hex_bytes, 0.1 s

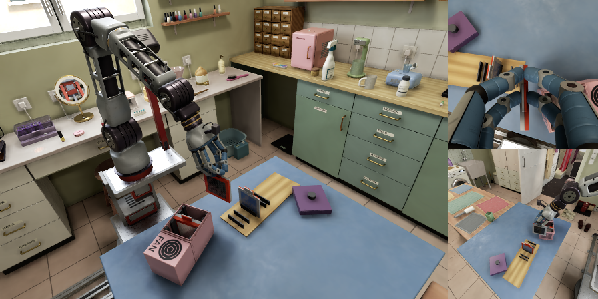R -59 470 595, 39 88 -28, -58 1 -81, 0, tips 18 -5 146, 18 8 146, -18 10 147, -18 -9 147. Base. Camera 725, -5 56 83, 100 9 0

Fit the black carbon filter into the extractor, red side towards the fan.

78592D7C08307E37B0FFD8008008008008008008007F37FE800800800800800800
